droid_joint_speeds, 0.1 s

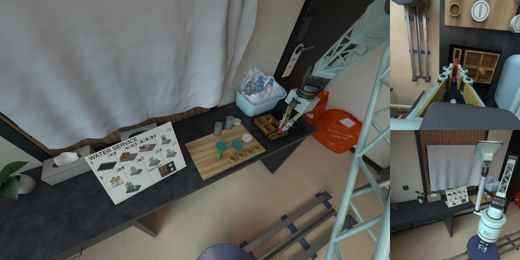R joints -3 51 92 1 38 -137, 872 41 109, -2 1 -100, 65 76 -1, 12. Torso joints 124. Base. Camera 50 245 820, 58 30 -76, 46 -89 0

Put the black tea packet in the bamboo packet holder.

[-0.01, 0.02, -0.01, -0.01, -0.01, 0.02, 0.94, 0.000, 0.000, 0.000, 0.00]
